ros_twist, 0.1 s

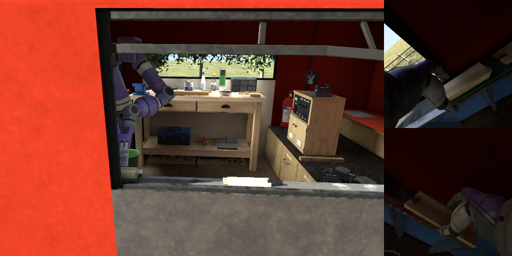R 407 -447 836, 0 10 -99, 100 2 0, 50, tips 15 14 124, 21 79 125, 4 80 125, -13 79 121. L 403 247 826, 0 0 -100, -100 -1 0, 73, tips 15 -3 124, 21 -91 126, 4 -91 125, -13 -91 122. Base. Camera 1508 661 1293, -96 -7 -28, -7 100 1

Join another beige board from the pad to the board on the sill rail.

right_twist: {linear: {x: 0.000, y: 0.000, z: 0.000}, angular: {x: 0.00, y: 0.00, z: 0.00}}
right_gripper: {position: 0.036}
right_thumb: {thumb_x: 0.000, thumb_y: 0.000, thumb_z: 0.000}
right_index: {index_x: 0.000, index_y: 0.000, index_z: 0.000}
right_middle: {middle_x: 0.000, middle_y: 0.000, middle_z: 0.000}
right_ring: {ring_x: 0.000, ring_y: 0.000, ring_z: 0.000}
left_twist: {linear: {x: 0.018, y: -0.256, z: -0.018}, angular: {x: -0.09, y: 0.00, z: 0.00}}
left_gripper: {position: 0.094}
left_thumb: {thumb_x: 0.000, thumb_y: 0.013, thumb_z: 0.000}
left_index: {index_x: 0.000, index_y: -0.014, index_z: 0.000}
left_middle: {middle_x: 0.000, middle_y: -0.020, middle_z: 0.000}
left_ring: {ring_x: 0.005, ring_y: -0.017, ring_z: 0.001}
cmd_vel: {linear: {x: 0.000, y: 0.000}, angular: {z: 0.00}}
